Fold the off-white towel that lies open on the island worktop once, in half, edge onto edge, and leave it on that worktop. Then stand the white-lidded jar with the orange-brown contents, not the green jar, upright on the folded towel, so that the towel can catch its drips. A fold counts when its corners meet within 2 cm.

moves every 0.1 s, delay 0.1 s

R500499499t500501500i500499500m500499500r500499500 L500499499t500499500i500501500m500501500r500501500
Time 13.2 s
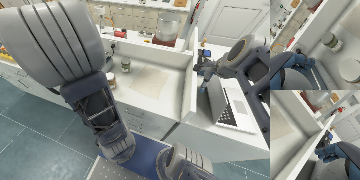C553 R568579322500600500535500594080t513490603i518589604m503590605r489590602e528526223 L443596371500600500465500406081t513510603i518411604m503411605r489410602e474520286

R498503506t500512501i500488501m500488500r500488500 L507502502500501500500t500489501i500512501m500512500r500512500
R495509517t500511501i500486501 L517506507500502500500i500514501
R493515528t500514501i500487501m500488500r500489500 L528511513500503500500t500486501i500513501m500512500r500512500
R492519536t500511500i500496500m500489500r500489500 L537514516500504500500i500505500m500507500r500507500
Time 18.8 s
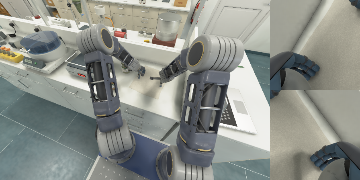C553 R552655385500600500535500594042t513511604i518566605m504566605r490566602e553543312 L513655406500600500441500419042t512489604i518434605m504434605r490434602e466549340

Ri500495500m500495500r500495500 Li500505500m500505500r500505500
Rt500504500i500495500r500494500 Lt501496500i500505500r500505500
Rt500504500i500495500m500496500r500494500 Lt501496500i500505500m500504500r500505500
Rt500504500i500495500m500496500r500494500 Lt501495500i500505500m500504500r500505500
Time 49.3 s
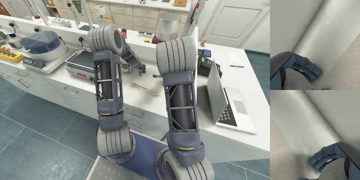C553 R557655387499600498539502592030t512518605i518560605m503561605r489561602e529546314 L515655412498600498444498417029t512482604i517441606m503440605r490439602e474549342

hold
hold
L500503498i500497500
Lm500499500
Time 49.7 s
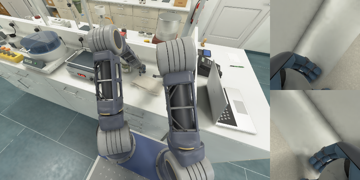C553 R557655387499600498539503592030t512518604i518560605m503561605r489561602e529546314 L515655412498600498444498417029t513482604i518440605m503440605r490439602e474549342

Li500497500
Rt502500500 Lm500498500
hold
Rt501505500i500496500m500496500r500495500 Lt500496500i500503500m500504500r500506500
R500503498501500500500 L500503498501501499500
R500503498503500499500i500496500m500496500r500495500e475510503 L500503498503501498500i500504500r500506500
Rt501500500i500496500m500496500r500495500e475510503 L499503498t500496500i500504500m500505500r500506500
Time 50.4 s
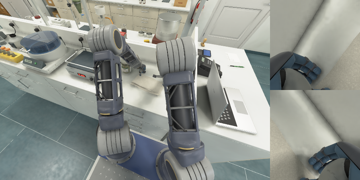C553 R557655387499600498539502592026t512519604i518558605m503558605r489558602e528546314 L515655412499600498444498417027t512481604i518441605m503442605r490443603e473549342

R499503499t500499500i500496500m500496500r500495500 Lt500496500m500504500r500506500
Ri500496500m500496500r500495500 Lt500496500i500504500m500505500r500506500
Ri500496500m500496500r500495500 Lt500501500i500504500m500505500r500506500
R500503499i500496500m500496500r500495500 Lm500505500r500506500
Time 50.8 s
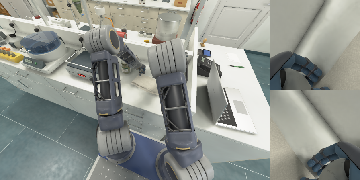C553 R557655387499600500539500592021t512520604i518553605m503554605r489552602e524548314 L515655412500600500443500418020t512479604i518445605m503447605r490450603e471550342

Ri500496500m500496500r500495500 Li500504500m500505500r500506499
Ri500495500m500496500r500495500 Li500504500m500505500r500506499
Ri500495500m500496500r500495500 Li500504500m500505500r500506500
Ri500495500m500495500r500494500 Li500504500m500505500
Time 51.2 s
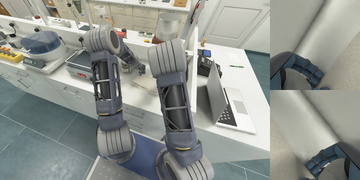C553 R558655387499600500539500592017t512519604i518548605m503549605r489546602e524548314 L515655412500600500443500418015t512479604i518450605m503453605r490457602e471550342

Ri500495500m500495500r500494500 Li500504500m500505500r500503500
Ri500495499m500495500r500495500 Li500504500m500505500
Ri500494499m500495500 Li500505500m500505500
Rm500495500 Li500505500
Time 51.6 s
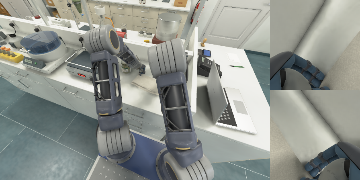C553 R558655387499600500539500592011t512519604i518543605m503543605r489540603e524548314 L515655412500600500443500418010t512479604i518454605m503459605r490461602e471550342

Rt501505500i499500500m500500499 Li500505500
Rt501510499i499498499m500499499 Li500505499
Rt501511498 Lt501494500i500502499m500502499
Lt501491499i499502499
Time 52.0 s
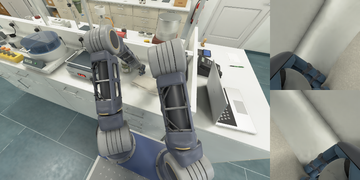C553 R558655387499600500539500592005t512522604i517539604m503540604r489538603e524548314 L515655412500600500443500418005t512479604i518460605m503462605r490461602e471550342

Ri500498500m500499500 Lt501491499
Lt501493499
Rt500505500m500499500
Ri500497499m500498500 Li500502499
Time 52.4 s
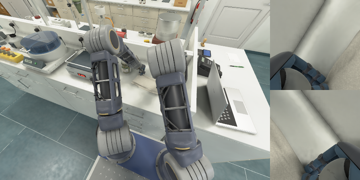C553 R558655387499600500539500592000t513527603i517539604m503540605r489538603e523548315 L515655412500600500443500418000t513474604i517461604m503463605r490461602e471550342

Lt500495499
R500500498t501506499i500497499m501497500 L500501498
R500498498t501507498i500496498m501497499 L500499498
R499495498 L500496498
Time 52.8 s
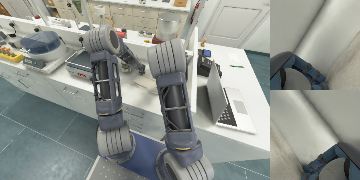C553 R558655387499600500539500592000t513527604i518538604m503538605r489538603e524548314 L515655412500600500443500418000t513473604i517461604m503463605r490461602e471550342

R499492498 L499492498
R499489497 L499489497
R499487496 L498487496
R498486496 L498486496
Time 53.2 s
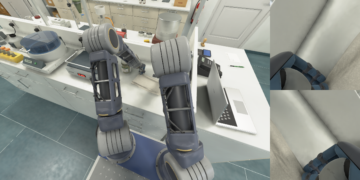C553 R557651386500600500539500592000t513528604i518538604m504538605r489538603e526544311 L514651411500600500443500418000t513473604i517460604m503463605r490461602e471547339

R498486496 L498486496
R498488496 L498488496
R499491496 L498491496
hold
